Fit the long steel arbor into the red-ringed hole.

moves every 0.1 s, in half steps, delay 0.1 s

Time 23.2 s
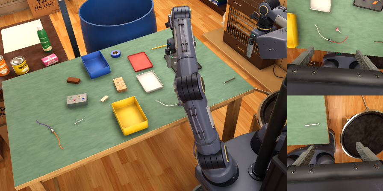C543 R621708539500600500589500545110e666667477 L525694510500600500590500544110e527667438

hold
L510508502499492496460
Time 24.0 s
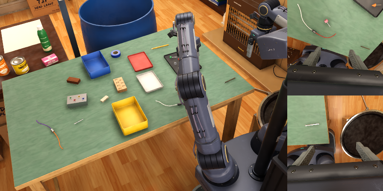C543 R621708539500600500589500545110e666667477 L537704515514599497571492570074e528667441

L580554530493444474460
L580556530493444474460
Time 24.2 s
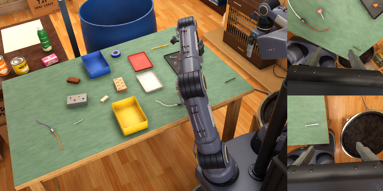C543 R621708539500600500589500545110e666667477 L548711519526597499550488586065e528667442

L580554530493446474469
L578554529493446474500
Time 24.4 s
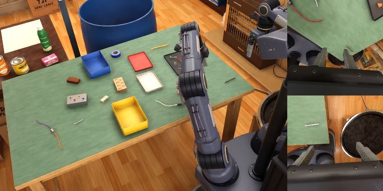C543 R621708539500600500589500545110e666667477 L556718522534594502530487594036e529667443

L578556529493444474500
L580558530493444474500
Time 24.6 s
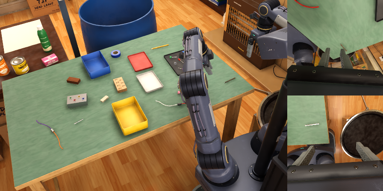C543 R621708539500600500589500545110e666667477 L564724525542590507510488599026e530667443

L578558529495446474500
L570554528495450476500
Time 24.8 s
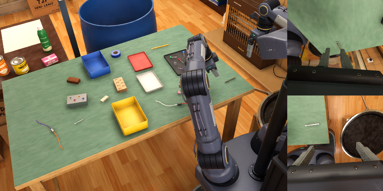C543 R621708539500600500589500545110e666667477 L573730529548587514488491599026e531667444

L562550524496456479500
L549544519498464483500
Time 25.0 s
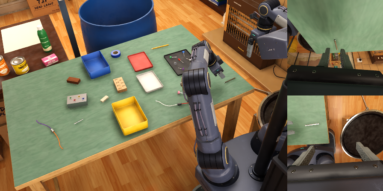C543 R621708539500600500589500545110e666667477 L580736532552583521471495595026e533667445

L538536514497472487500
L523524509498482491500
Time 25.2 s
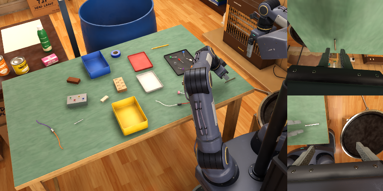C543 R621708539500600500589500545110e666667477 L584740533553581525461497592026e534667446

L515516505499490496500
hold
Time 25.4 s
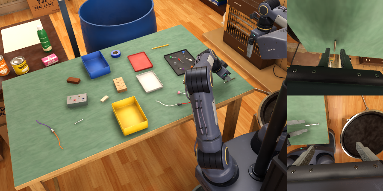C543 R621708539500600500589500545110e666667477 L587743535554579528453500589026e535668448

L502502498
L498500498502500500500
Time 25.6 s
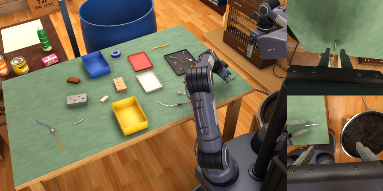C543 R621708539500600500589500545110e666667477 L588744535554579529453500588026e536668448

hold
hold
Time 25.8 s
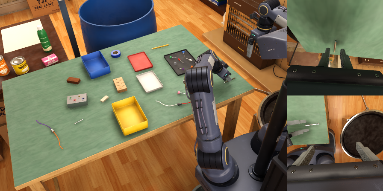C543 R621708539500600500589500545110e666667477 L588744535554579529453500588026e536668448

L500498498
hold
L501496496
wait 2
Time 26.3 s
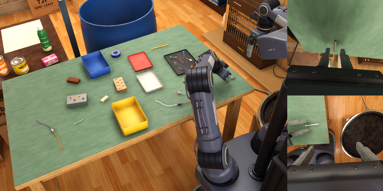C543 R621708539500600500589500545110e666667477 L588744535554579529453500588026e536668448

hold
L498508498
L498516498
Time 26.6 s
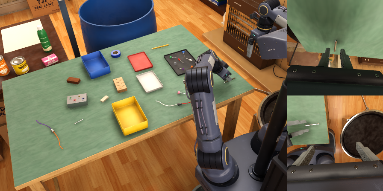C543 R621708539500600500589500545110e666667477 L588743535554579529453500588026e536668448

L500520498
L500518498
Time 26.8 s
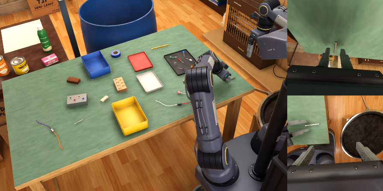C543 R621708539500600500589500545110e666667477 L588745535554579529453500588026e535668449

L500516498
L500510498
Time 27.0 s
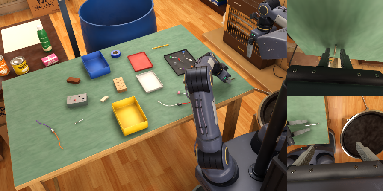C543 R621708539500600500589500545110e666667477 L588747535554579529453500588026e535668449

L498504498
hold
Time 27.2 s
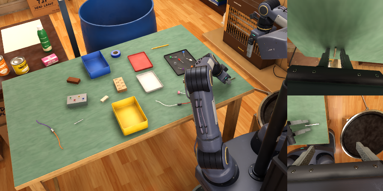C543 R621708539500600500589500545110e666667477 L588749535554579529453500588026e535668450

hold
L498502498500500500474
hold
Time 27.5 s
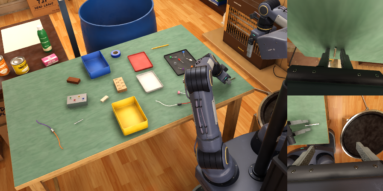C543 R621708539500600500589500545110e666667477 L588749535554579529453500588027e535668450

hold
hold
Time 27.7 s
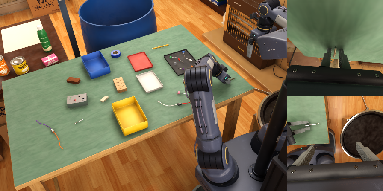C543 R621708539500600500589500545110e666667477 L588749535554579529453500588012e535668450

hold
hold
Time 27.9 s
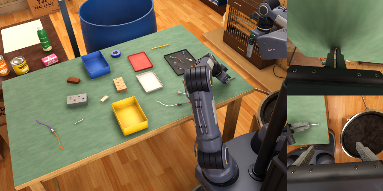C543 R621708539500600500589500545110e666667477 L588749535554579529453500588005e535668450

L500500498
L500494498
L500484498
L500470498
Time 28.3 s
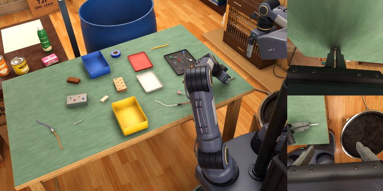C543 R621708539500600500589500545110e666667477 L588748535554579529453500588005e535668450

L500462498
L500462498
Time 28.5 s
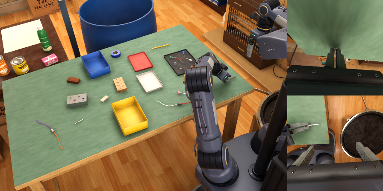C543 R621708539500600500589500545110e666667477 L588746535554579529453500588005e535668449

L501470496
L498480498
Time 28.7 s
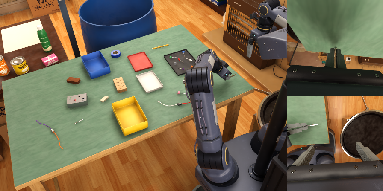C543 R621708539500600500589500545110e666667477 L588743535554579529453500588005e536667447

hold
hold
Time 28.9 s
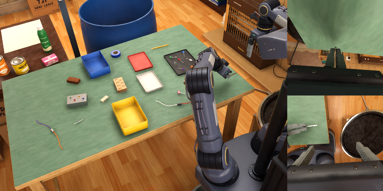C543 R621708539500600500589500545110e666667477 L588740534554579529453500588005e536667446

hold
L489488495500500502500
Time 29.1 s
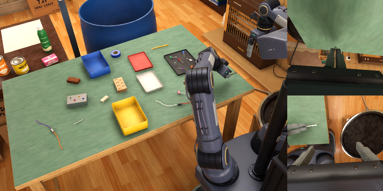C543 R621708539500600500589500545110e666667477 L588739535554579529453500588005e536667446

L471476494499502506500
L439464491497504514500
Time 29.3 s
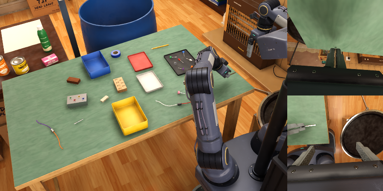C543 R621708539500600500589500545110e666667477 L587739534554579529453500588005e535667446

L409454486496504520500
L391454484493506525500
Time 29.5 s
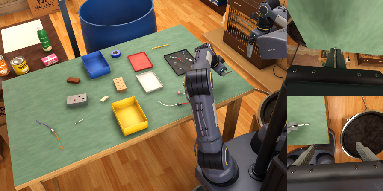C543 R621708539500600500589500545110e666667477 L578734533549583527454498589005e535666444

L385460483492506527500
L381466482492506527500
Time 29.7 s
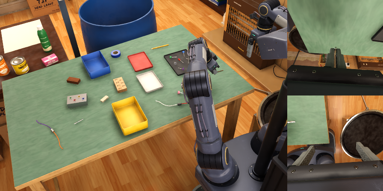C543 R621708539500600500589500545110e666667477 L567729532542588524456496590005e533666441

L375466481494506529500
L377470481492508529500
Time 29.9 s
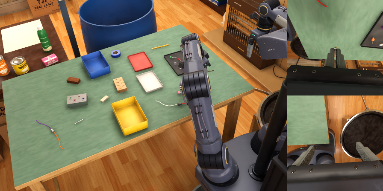C543 R621708539500600500589500545110e666667477 L554726530534592521459494591005e532666440

L375474483492508529500
L375478483492508529500
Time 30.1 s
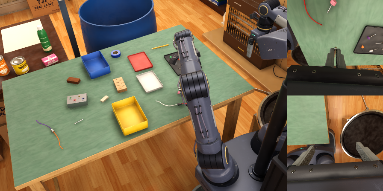C543 R621708539500600500589500545110e666667477 L541723529524595517462493592005e530666440

L373480482494506529500
L371480482494506529500
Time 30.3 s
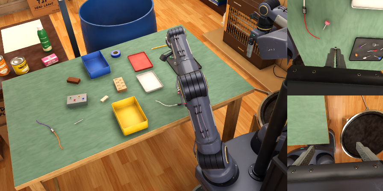C543 R621708539500600500589500545110e666667477 L528720527515598514465492593005e529667441

L371482480492508529500
L373486481492508529500
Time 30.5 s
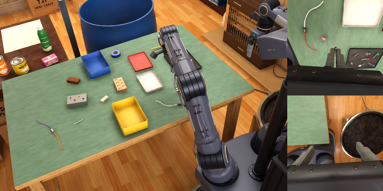C543 R621708539500600500589500545110e666667477 L514718525505599512468490594005e528667442

L371486482491508531500
L375488483494506529500
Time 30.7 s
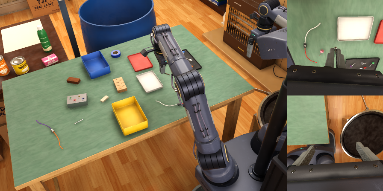C543 R621708539500600500589500545110e666667477 L500717523495599509472490596005e527668444

L373490482494506529500
L371492482493508531500
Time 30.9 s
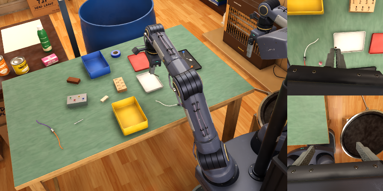C543 R621708539500600500589500545110e666667477 L487716522485599507475490596005e525669446

L371492482491508531500
L373494482494506529500
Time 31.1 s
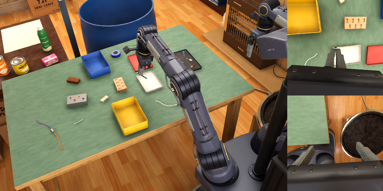C543 R621708539500600500589500545110e666667477 L473715520475597504479490597005e523671448

L371496482494506529500
L375498483494508529500
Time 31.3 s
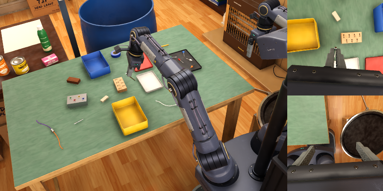C543 R621708539500600500589500545110e666667477 L460715518465594502482491598005e521673450

L372500484493508531500
L374504485494508529500
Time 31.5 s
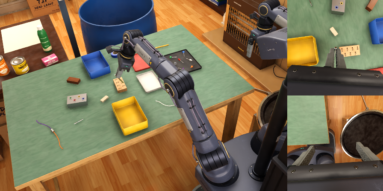C543 R621708539500600500589500545110e666667477 L446715517455589501486492599005e518675453

L373506482494508529500
L375510483494508529500
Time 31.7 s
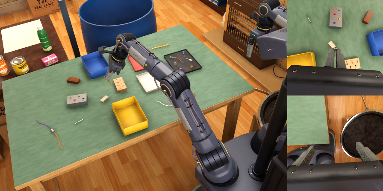C543 R621708539500600500589500545110e666667477 L432715515446584500490494599005e515678455

L380514486494508529500
L386518487494506527500
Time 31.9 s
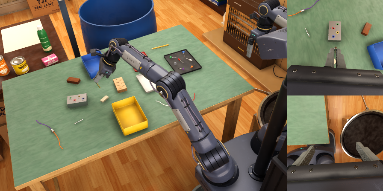C543 R621708539500600500589500545110e666667477 L419716513438578499493496600005e511681457

L398522488496506526500
L412524489497506522500
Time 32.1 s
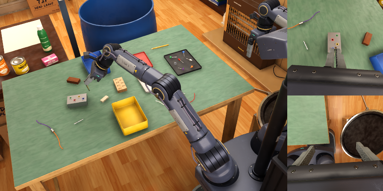C543 R621708539500600500589500545110e666667477 L407719512431572498495498600005e506685460

L428526491498504518500
L448526495497504514500
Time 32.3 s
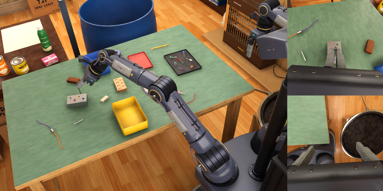C543 R621708539500600500589500545110e666667477 L398721511426567499497499600005e503689461

L462524496498504510500
L478514497501502506500
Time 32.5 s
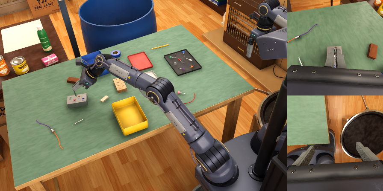C543 R621708539500600500589500545110e666667477 L393725510423564499499500600005e500692462

L486510497
hold
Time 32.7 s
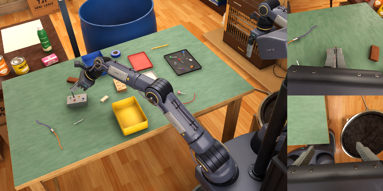C543 R621708539500600500589500545110e666667477 L391726510422562499499500600005e499693462

hold
L502498498
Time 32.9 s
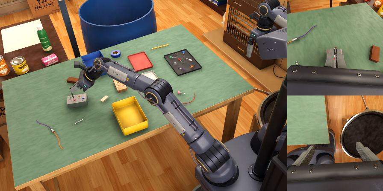C543 R621708539500600500589500545110e666667477 L390727510422562500499500600005e498694463

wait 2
L503500497
L503502495
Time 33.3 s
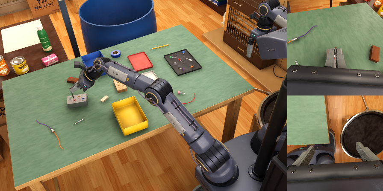C543 R621708539500600500589500545110e666667477 L390727510422562500499499600005e498694463

L505504495500500502500
L505504495
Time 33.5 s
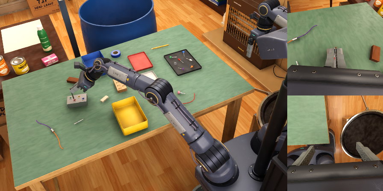C543 R621708539500600500589500545110e666667477 L390727510422562500499499600005e499693462

L505504495
L503504497
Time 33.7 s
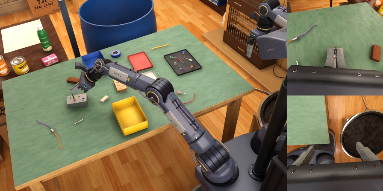C543 R621708539500600500589500545110e666667477 L391728509421562499499500600005e500692462

L502504498
L502506498
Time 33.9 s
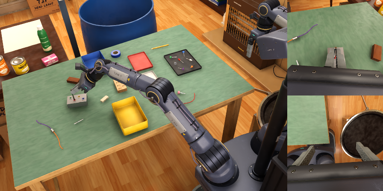C543 R621708539500600500589500545110e666667477 L391729509421562499499500600005e500692462

L500508498
L500508498
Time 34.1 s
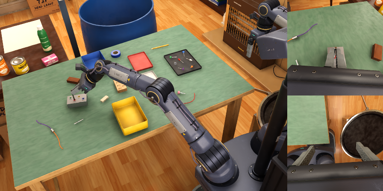C543 R621708539500600500589500545110e666667477 L391730509421562499499500600005e500692462

L500510498
L502508498
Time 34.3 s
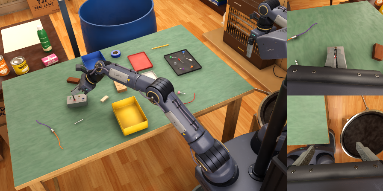C543 R621708539500600500589500545110e666667477 L391731509421562499499500600005e500692462

L502510498
L502510498
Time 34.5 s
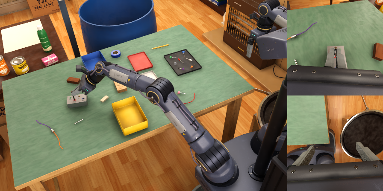C543 R621708539500600500589500545110e666667477 L391732509421562499499500600005e500692462

L502510498
L500508498
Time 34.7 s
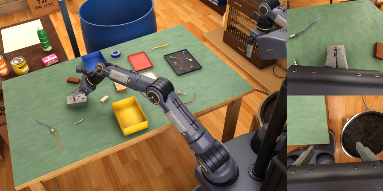C543 R621708539500600500589500545110e666667477 L391733509421562499499500600005e500692462

L500508498
L500506498
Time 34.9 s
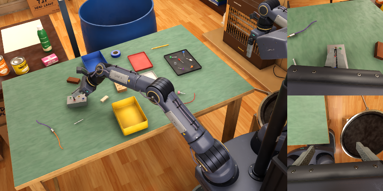C543 R621708539500600500589500545110e666667477 L391734509421562500499500600005e500692463

L502504498
hold
